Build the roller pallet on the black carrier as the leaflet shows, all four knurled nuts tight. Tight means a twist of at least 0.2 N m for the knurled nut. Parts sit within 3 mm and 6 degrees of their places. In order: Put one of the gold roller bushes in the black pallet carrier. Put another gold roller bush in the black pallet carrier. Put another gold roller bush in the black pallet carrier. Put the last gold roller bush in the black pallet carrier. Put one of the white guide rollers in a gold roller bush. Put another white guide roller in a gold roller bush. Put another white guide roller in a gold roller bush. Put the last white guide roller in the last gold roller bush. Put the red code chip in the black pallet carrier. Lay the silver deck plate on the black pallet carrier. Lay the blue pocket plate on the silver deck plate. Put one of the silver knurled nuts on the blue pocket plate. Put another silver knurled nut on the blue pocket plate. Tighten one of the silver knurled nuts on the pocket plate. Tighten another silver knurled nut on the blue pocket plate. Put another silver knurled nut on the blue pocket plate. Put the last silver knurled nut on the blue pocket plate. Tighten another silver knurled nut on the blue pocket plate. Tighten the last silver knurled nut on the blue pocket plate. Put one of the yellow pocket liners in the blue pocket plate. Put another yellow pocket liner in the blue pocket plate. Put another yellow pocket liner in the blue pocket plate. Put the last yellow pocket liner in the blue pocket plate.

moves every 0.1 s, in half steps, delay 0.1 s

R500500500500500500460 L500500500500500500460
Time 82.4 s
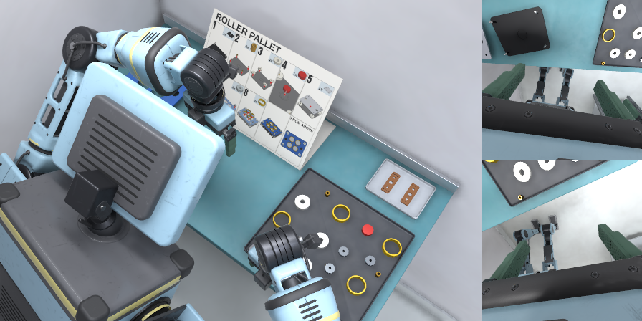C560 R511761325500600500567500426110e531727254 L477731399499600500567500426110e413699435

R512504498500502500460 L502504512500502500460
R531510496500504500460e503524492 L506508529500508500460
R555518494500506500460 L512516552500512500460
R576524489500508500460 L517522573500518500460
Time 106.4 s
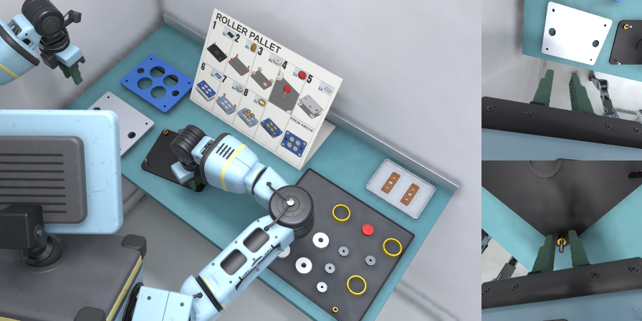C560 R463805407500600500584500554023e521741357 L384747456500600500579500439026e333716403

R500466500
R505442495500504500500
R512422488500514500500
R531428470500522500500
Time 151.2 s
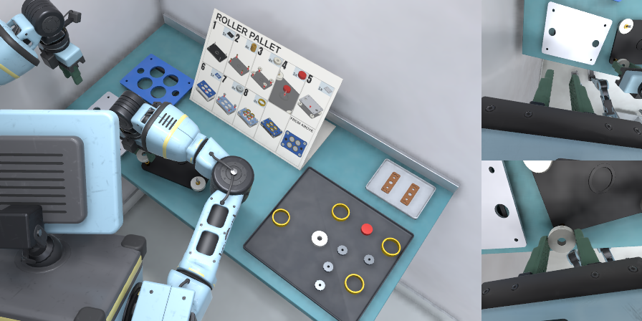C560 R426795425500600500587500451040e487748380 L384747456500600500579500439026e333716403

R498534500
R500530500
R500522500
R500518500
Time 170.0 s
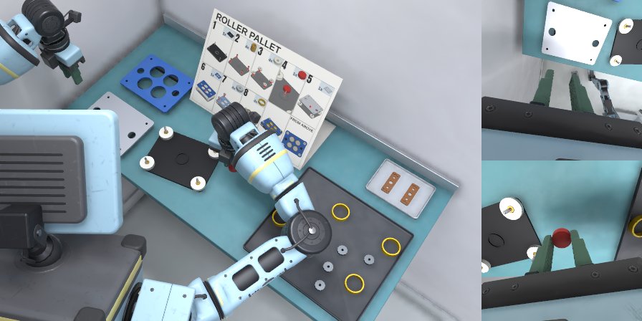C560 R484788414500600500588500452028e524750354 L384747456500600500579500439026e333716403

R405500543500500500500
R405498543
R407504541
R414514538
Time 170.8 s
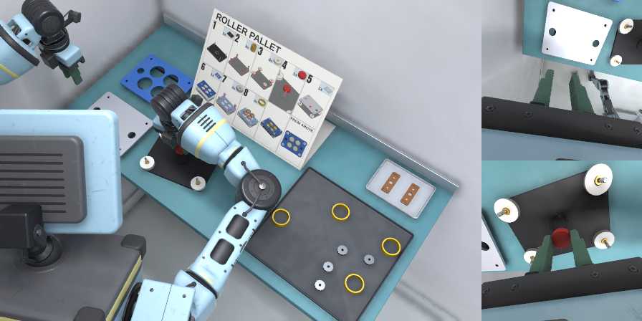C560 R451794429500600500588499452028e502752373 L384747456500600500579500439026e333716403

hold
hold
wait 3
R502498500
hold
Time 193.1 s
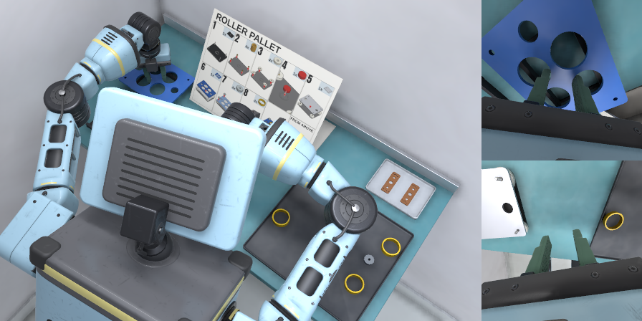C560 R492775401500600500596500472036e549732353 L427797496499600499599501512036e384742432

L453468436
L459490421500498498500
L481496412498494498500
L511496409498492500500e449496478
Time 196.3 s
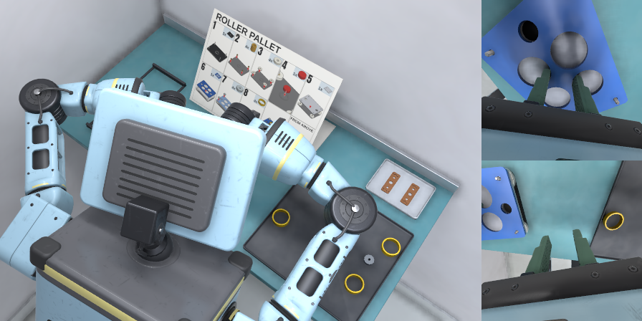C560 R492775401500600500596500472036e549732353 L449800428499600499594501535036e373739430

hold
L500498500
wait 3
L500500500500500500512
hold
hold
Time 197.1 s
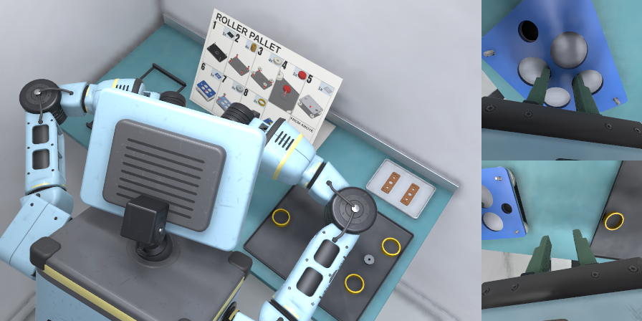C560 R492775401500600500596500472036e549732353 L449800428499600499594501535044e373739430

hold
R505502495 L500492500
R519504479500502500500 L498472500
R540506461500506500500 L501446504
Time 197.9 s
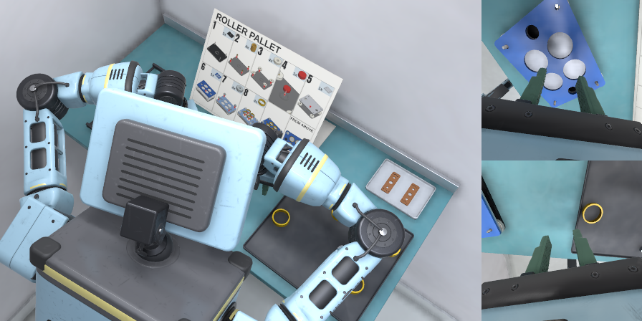C560 R505778388500600500593500464036e562735342 L452781432499600499594501535048e374733430

R578514425498512500500 L545422563e557462498
R578516425498512500500 L547424566
R578514427500512500500e548510396 L547424568
R578514427500512500500e540512391 L545428565
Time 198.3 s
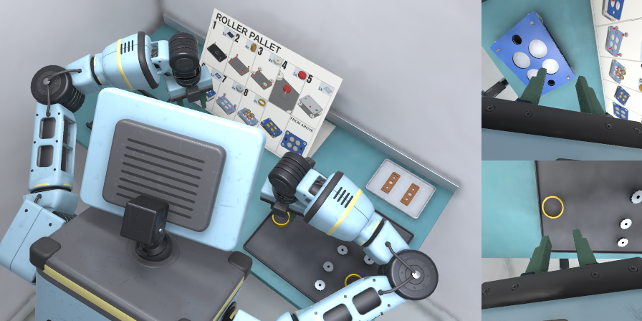C560 R524781369500600501589501455036e578739316 L463762448499600499594501535048e390723429

R576514424498512500500e533516388 L543430563502500498500
R576514424498512500500e523512384 L540438558
R578514427500512500500 L530452545
R578514427500512500500 L518472529
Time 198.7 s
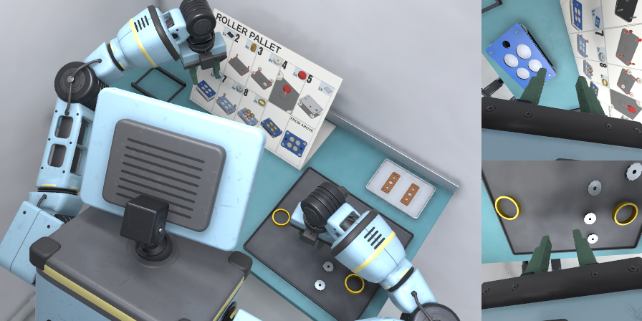C560 R539784355500600500586500448036e583741297 L471750458500600499594500535048e403718426

R576514426500512500500 L508486513
R572512424500512500500
R569510419498512500500 L500500502
R565506417498512500500
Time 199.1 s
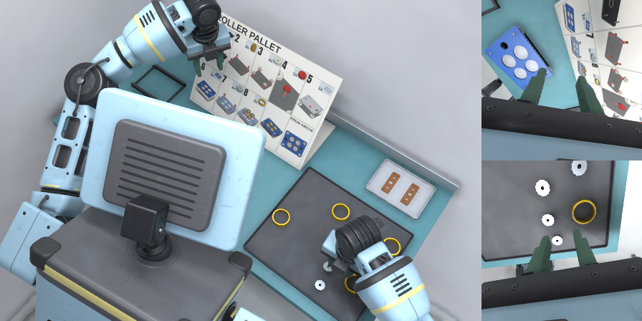C560 R555787338500600501580501441036e582745270 L473747461500600500594500534048e409717424

R561504414500512500500
R558502409500512500500
R554500407500512500500e442506400
R554500409500512500500e439510410
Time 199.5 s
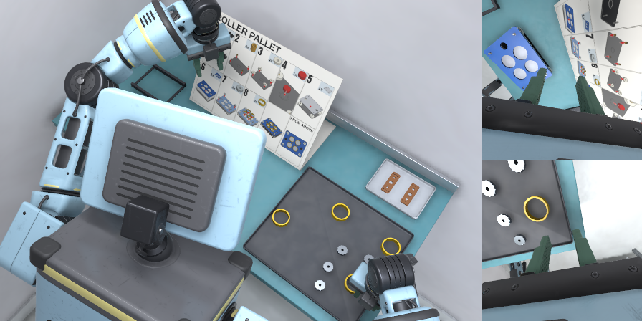C560 R569787315499600500574501433036e569746240 L473747461500600500594500535048e409717424

R553502413500512498500e439512422
R548502422500510498500e446508441
R535502440498506500500e461506460
R522504463
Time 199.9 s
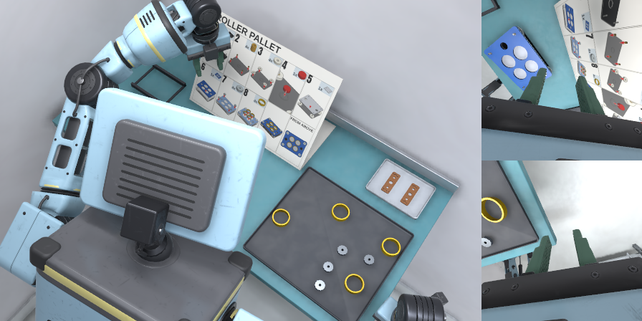C560 R578787300500600501569501428036e559748228 L473747461500600500594500535048e409716424

R511502483
hold
hold
hold
hold
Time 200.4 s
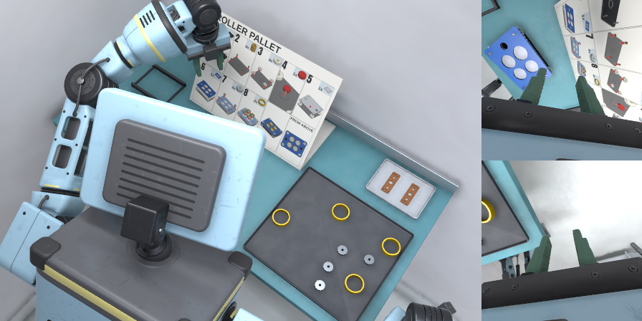C560 R580788296500600500569500428036e556748225 L473747461500600500594500535048e409717424

hold
hold
L502500500
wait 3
B500501503
B497506513
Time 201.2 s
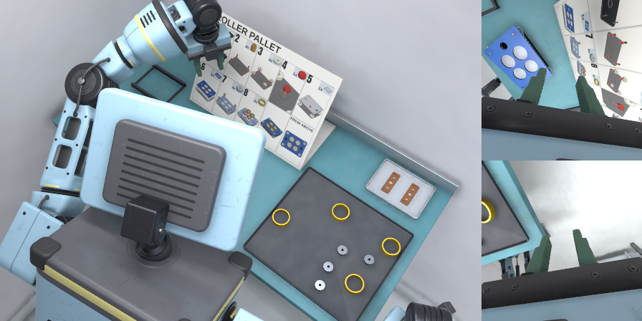C560 R580788296500600500569500428036e556748225 L473747461500600500594500535048e409717424

B494513529
B490520546
B487525558
B486528565
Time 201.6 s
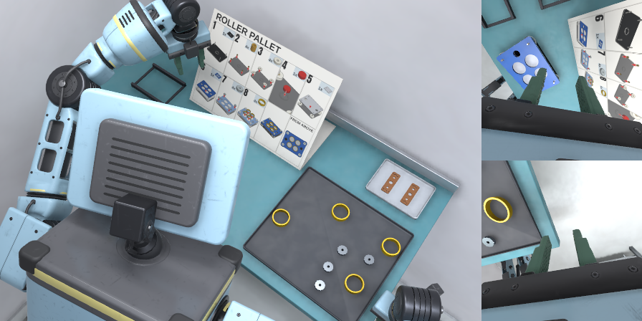C560 R573788311500600500576500435036e556748241 L450747464500600500590500544048e386717420

B486529568
B486527565
B487524556
B490518543
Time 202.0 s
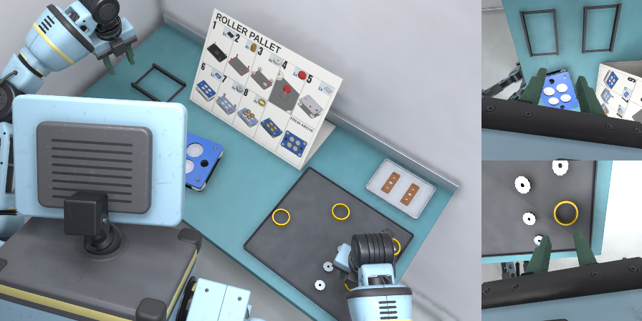C560 R554788338500600499587500451036e552748265 L404747464500600500579500561048e351717408

B494511527
B498504511
hold
hold
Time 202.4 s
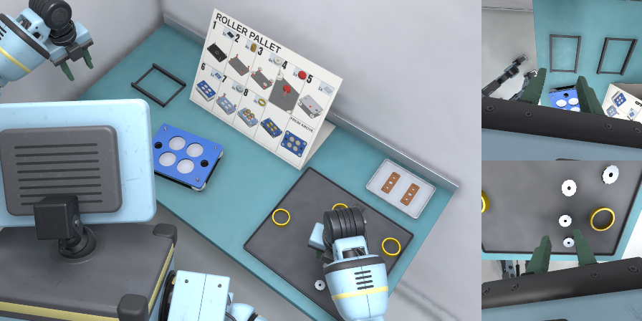C560 R547788346500600500591500458036e551748271 L388747461500600500575500566048e342717404

hold
hold
hold
hold
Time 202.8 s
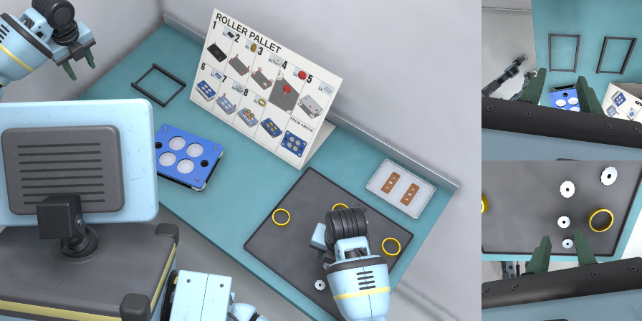C560 R548788346500600500590500457036e551748271 L389747462500600500575500566048e343717404

R500502500500498500500
R502512500500486500500
R502522500500472500500
R502528500500466500500
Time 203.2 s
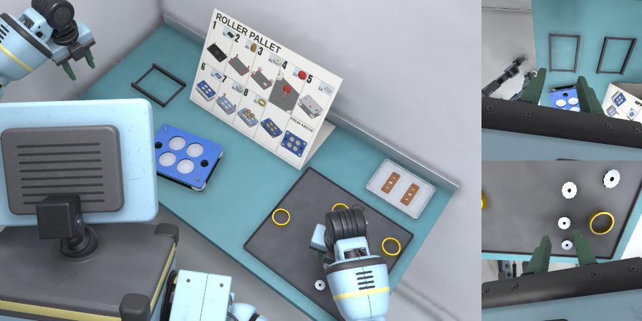C560 R548790346500600500594500467036e550748270 L389747462500600500575500566048e343717404

R502528500500464500500
R504528501500464500500
R504528499502466500500e497506495
R504528501502468500500e497506493
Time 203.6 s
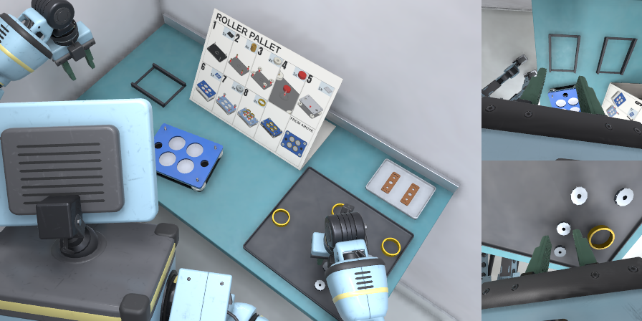C560 R548796346500600499599500490036e550748270 L389747462500600500575500566048e343717404

R502524500500472498500e500504500
R500514500500484498500
hold
hold
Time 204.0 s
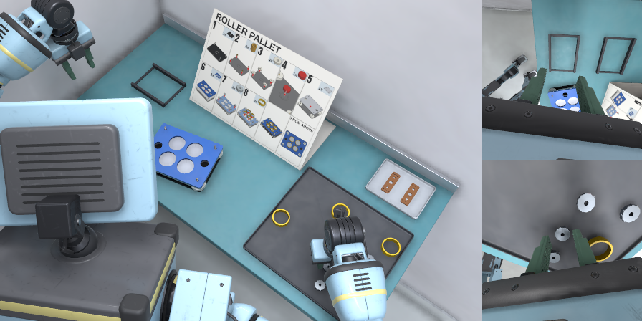C560 R549800346500600500600500506036e550749269 L389747462500600500575500566048e343716404

R500500500500500500500
R502502500500502500500
R502514500500512502500
R502524498500522502500
R502526498500522500500
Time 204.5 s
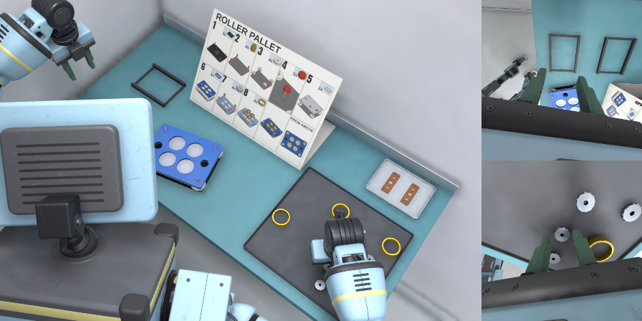C560 R549801346500600500600500503036e550749269 L389747462500600500575500566048e343716404

R500520500500516500500
hold
R500502500
hold
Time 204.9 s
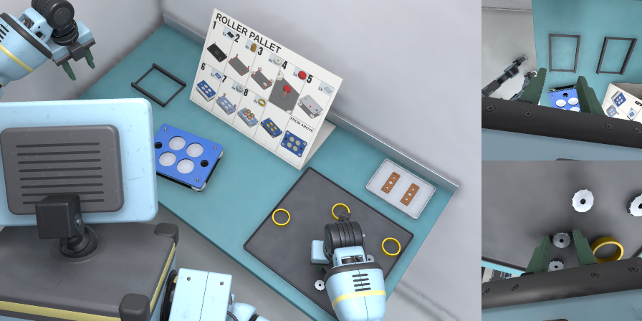C560 R549805345500600500600500491036e550748269 L389747462500600500575500566048e343716404

hold
R500500500500500500464
hold
hold
hold
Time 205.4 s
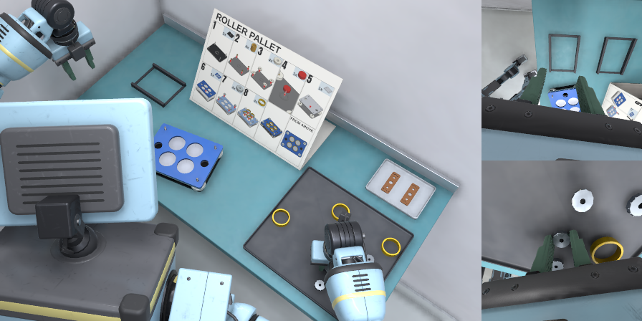C560 R549805345500600500600500491025e550748269 L389747462500600500575500566048e343716404

R500496500
R500480500
R500456502500498500500
R493432505500488500500e505506509
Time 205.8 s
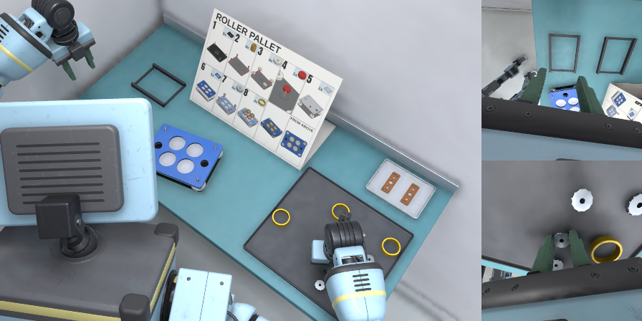C560 R549803345500600500600500491024e550748269 L389747462500600500575500566048e343716404

R484418514500478500500
R462432535500470500500
R441458554498466500500
R428482566498464500500
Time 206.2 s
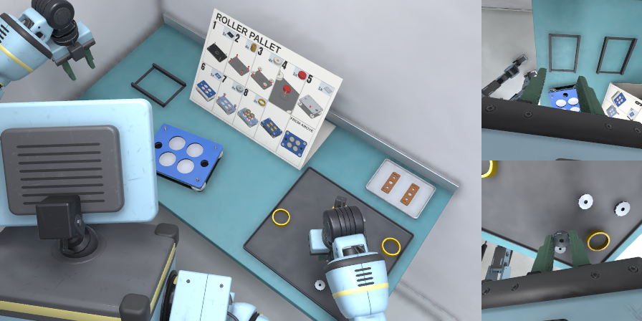C560 R543787351500600500600500508024e554747279 L389747461500600500575500566048e343716404

R423494569500466500500
R423500571500466500500
R425500572502466500500
R425500572502464500500
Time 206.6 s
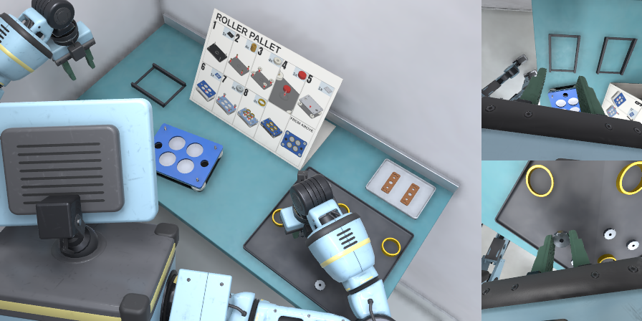C560 R529786365500600499595500531024e559746296 L389747462500600500575500566048e343716404

R423500569500464500500
R423500569500464500500e491492618
R425498570500466500500e481488612
R425498570502466500500
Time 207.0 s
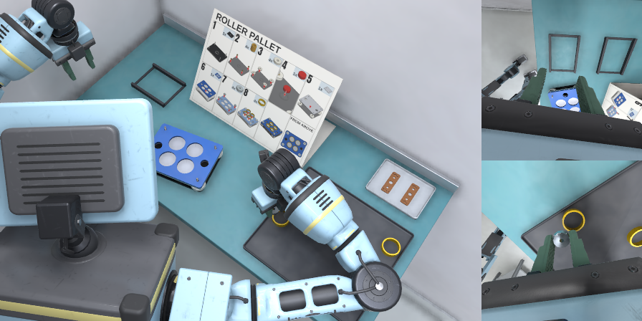C560 R511786382500600499582500558024e558744327 L389747462500600500575500566048e343716404

R423500571502466500500
R423500571500466500500
R425498572500466500500
R425498572502464500500e444492593
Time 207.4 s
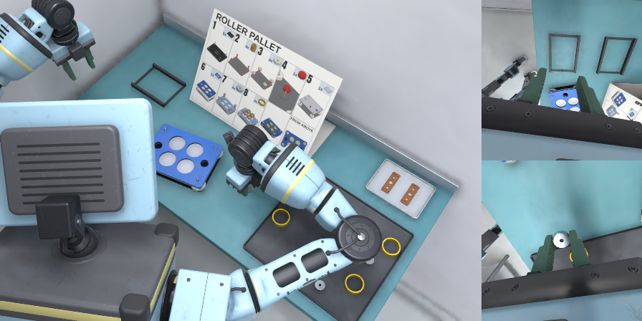C560 R496786396500600499567501574024e552744345 L389747462500600500575500566048e343716404

R423500571502464500500e443490583
R423498571502466500500e438492578
R423498571502466500500e430498577
R425500572502466500500e427500570
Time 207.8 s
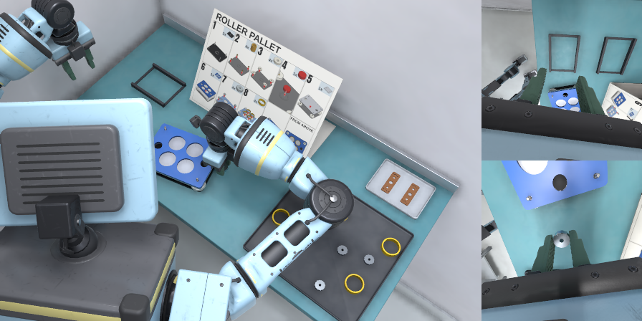C560 R478786414500600500542500591024e535742368 L389747462500600500575500566048e343717404

R425500572500464500500e422494563
R425498572502464500500
R425500572502466500500
R425502572502466500500
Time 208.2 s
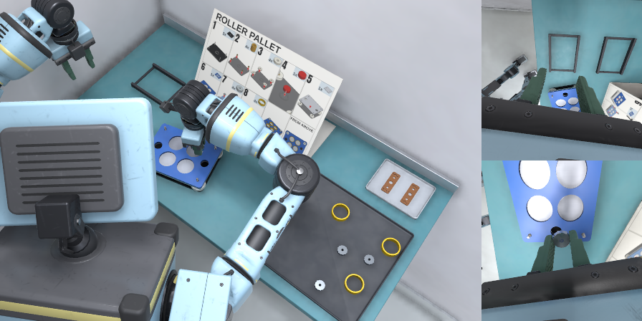C560 R462786429500600499517501599024e517741382 L389747461500600500575500566048e343716404

R425498572502466500500
R427498570502468500500
R432500565502470500500
R448502551502482500500
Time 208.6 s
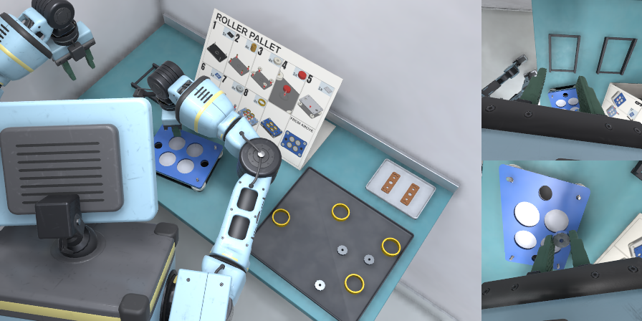C560 R447786443500600499495501600024e500741389 L389747462500600500575500566048e343716404

R466502535
R485500518
hold
R502500502
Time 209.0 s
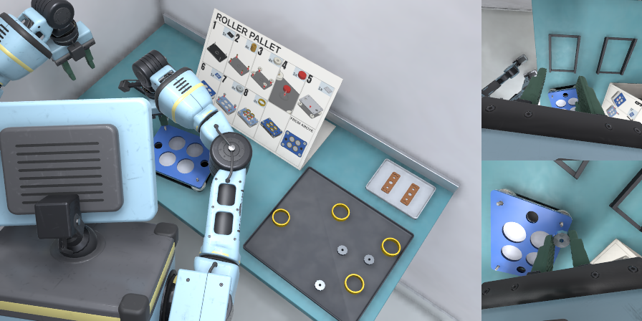C560 R439787451500600500487500599024e487741391 L389747462500600500575500566048e343716404

hold
R500500500
R498502500
R496510499
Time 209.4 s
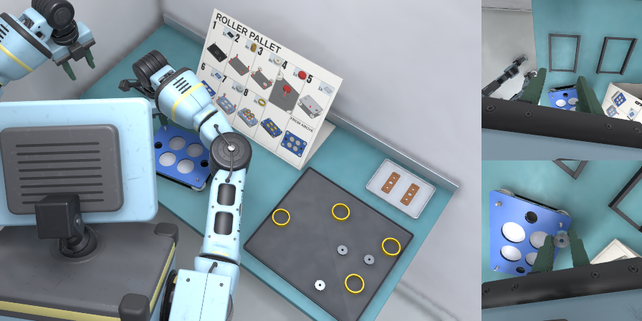C560 R439787451500600500487500599024e487741391 L389747462500600500575500566048e343716404

R494518497
R494526497
R498532500e499508504
R500534500
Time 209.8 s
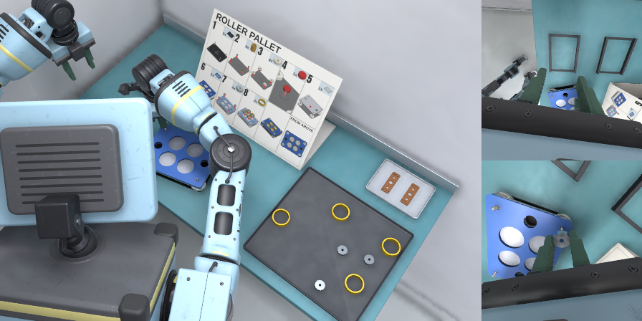C560 R438791451500600500487500599024e487743391 L389747462500600500575500566048e343716404

R502532500
R500524500500500500500
R500520500
hold
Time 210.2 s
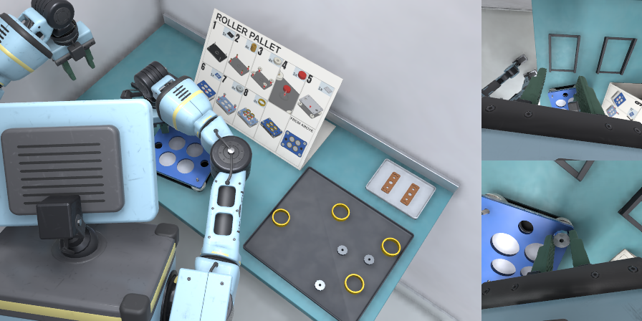C560 R438797451500600500487500599024e487745392 L389747462500600500575500566048e343717404

R500504500
hold
hold
R500500500
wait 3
R500500500500500500512 L500500500500500500488
hold
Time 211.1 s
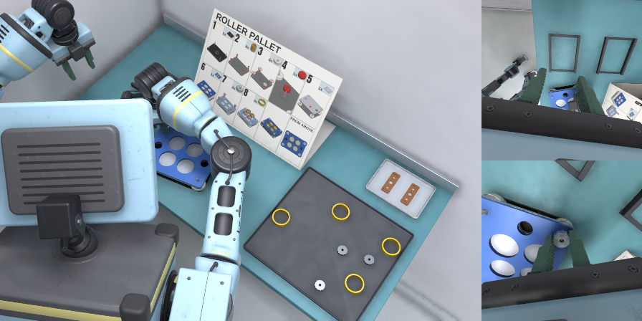C560 R438798450500600499487501599024e487746392 L389747462500600500575500566048e343717404

hold
hold
hold
hold
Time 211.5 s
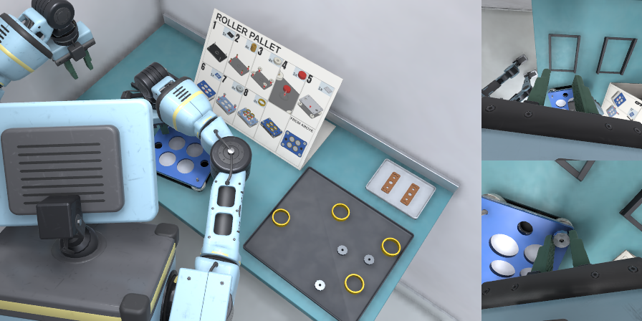C560 R438798450500600499487501599025e487746392 L389747462500600500575500566036e343717404

hold
hold
R500492500 L500500500500494500500
R502474498 L500500500500480500500
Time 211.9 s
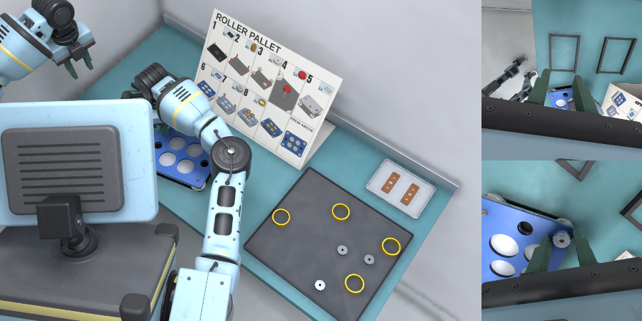C560 R438798450500600499487501599036e487746392 L389747462500600500575500566036e343717404

R513458492500498500500 L500500500500468500500
R536454473500494500500 L500500500500464500500
R561462454500490500500 L502500500500464500500
R577478443500486500500e601488472 L502498500500462500500
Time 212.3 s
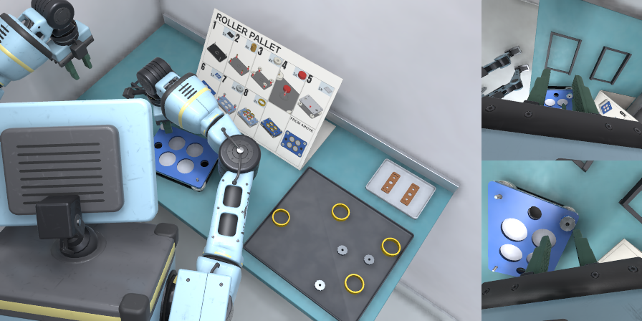C560 R445789445500600500483500599036e497742389 L389747462500600500555500583036e343717404

R584494436498486500500 L500500500500462500500
R585502434498486500500 L500500500500464500500
R585504434498486500500 L500502500500464500500
R585502434498486500500 L500500500500464500500
